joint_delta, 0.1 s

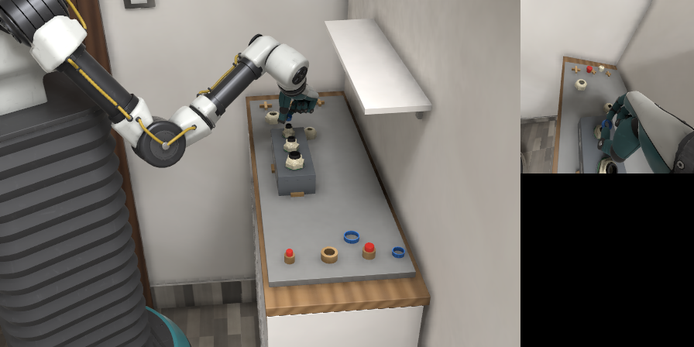R joints 24 18 95 42 -87 -13, 531 -250 111, -9 20 -98, 91 42 0, 6, tips 17 31 106, 18 61 108, 6 44 67, -10 41 60, -21 40 54. Torso joints 440. Base. Camera -264 -1292 796, 47 70 -54, 81 -58 -3

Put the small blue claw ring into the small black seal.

R496506486506516500497t500502499i500497499m500500500r500500500l500499500 B500500500
